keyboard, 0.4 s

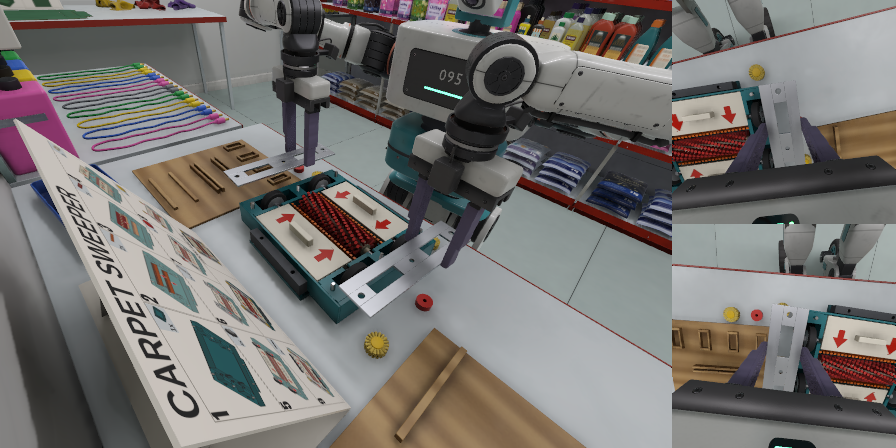R -53 329 620, 0 100 0, 65 0 -76, 61. L 178 329 349, 0 100 0, 65 0 -76, 61. Base. Camera 428, 5 65 76, 100 -8 0

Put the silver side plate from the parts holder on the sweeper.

R> d15 f5 s18 x10 L> a15 f6 w17 x10
